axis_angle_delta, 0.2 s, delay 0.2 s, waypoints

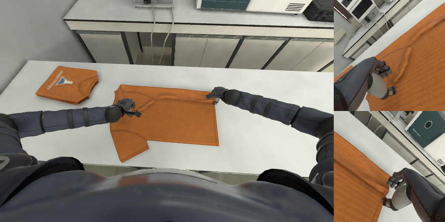R 564 -264 63, 5 0 -100, 100 0 5, 36, tips 15 21 124, 21 72 125, 4 72 125, -12 72 122, -27 74 110. L 456 229 64, 7 0 -100, -100 1 -7, 36, tips 15 -22 124, 21 -72 125, 4 -72 125, -13 -72 122, -28 -74 109. Base. Head 3 62. Camera 114 3 726, 47 3 -88, 5 -100 0

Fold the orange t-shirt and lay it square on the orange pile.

right position: -4.0 0.3 0.6; rotation: -0.30 -0.95 0.03 1.1; gripper: 3.6; thumb: 0.0 0.0 0.0; index: 0.0 0.0 0.0; middle: 0.0 0.0 0.0; ring: 0.0 0.0 0.0; little: 0.0 0.0 0.0
left position: -4.1 0.0 0.4; rotation: 0.06 0.99 0.09 0.5; gripper: 3.6; thumb: 0.0 0.1 0.0; index: 0.0 -0.1 0.0; middle: 0.0 0.0 0.0; ring: 0.0 -0.1 0.1; little: 0.0 0.0 0.0
base: 0.0 0.0 0.0
head: 0.1 -0.1
